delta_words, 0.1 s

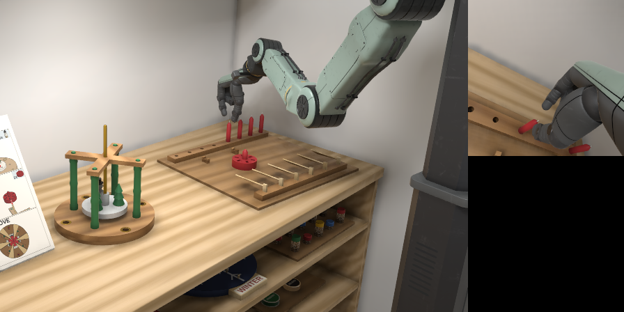R 29 613 1922, -1 100 9, -60 -8 80, 16, tips 20 31 149, 21 81 150, 8 52 90, -13 48 80. Base. Camera 726, 3 36 93, 100 -7 0

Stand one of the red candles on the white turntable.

R right 1 down 4 away 3 cw 1 tipright 1 close 1t500500500i500500499m499500500r500500500 B500500500
